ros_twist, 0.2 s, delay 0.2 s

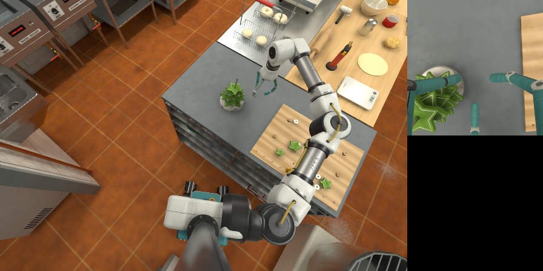R 673 -219 159, 1 2 -100, -93 -38 -1, 57, tips 0 -33 199, 31 17 199, -31 17 199. Base. Camera 46 1 1024, 36 5 -93, 14 -99 0

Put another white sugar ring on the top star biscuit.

twist: {linear: {x: -0.065, y: -0.201, z: -0.064}, angular: {x: -0.02, y: -0.02, z: -0.35}}
gripper: {position: 0.033}
thumb: {thumb_x: 0.000, thumb_y: 0.016, thumb_z: -0.005}
index: {index_x: -0.022, index_y: -0.016, index_z: -0.005}
middle: {middle_x: 0.023, middle_y: -0.011, middle_z: -0.005}
cmd_vel: {linear: {x: 0.000, y: 0.000}, angular: {z: 0.00}}
